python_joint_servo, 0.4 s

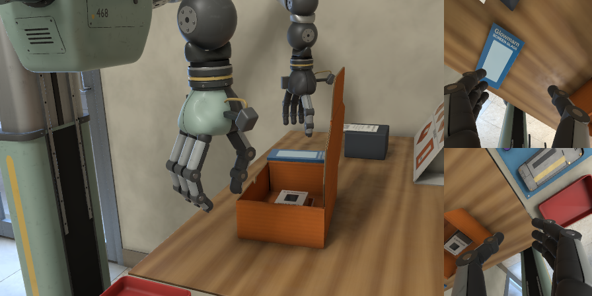R joints 114 47 -127 122 -65 4 -76, 440 -247 914, 0 0 -100, -54 -84 0, 48, tips 0 -34 145, 23 32 147, 0 32 147, -23 32 147. L joints 108 58 -127 115 -68 0 -96, 445 334 875, -2 3 -100, 50 -87 -3, 106, tips 0 63 145, 23 -61 146, 0 -61 147, -23 -61 147. Torso joints 737. Base. Camera 662 -759 1135, -37 89 -28, 93 37 -5
right.servo_j([1.994, 0.826, -2.219, 2.136, -1.143, 0.066, -1.334])
right.gripper.move(0.048)
right.move_thumb(0.000, -0.034, 0.145)
right.move_index(0.023, 0.032, 0.147)
right.move_middle(0.000, 0.032, 0.147)
right.move_ring(-0.023, 0.032, 0.147)
left.servo_j([1.893, 1.006, -2.222, 2.013, -1.192, -0.008, -1.668])
left.gripper.move(0.106)
left.move_thumb(0.000, 0.063, 0.145)
left.move_index(0.023, -0.061, 0.146)
left.move_middle(0.000, -0.061, 0.147)
left.move_ring(-0.023, -0.061, 0.147)
torso.move(0.737)
base.move(0.000, 0.000, 0.000)

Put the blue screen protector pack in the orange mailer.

right.servo_j([1.992, 0.825, -2.220, 2.135, -1.142, 0.065, -1.333])
left.servo_j([1.888, 1.146, -2.221, 2.005, -1.224, -0.052, -2.113])
left.move_index(0.023, -0.062, 0.146)
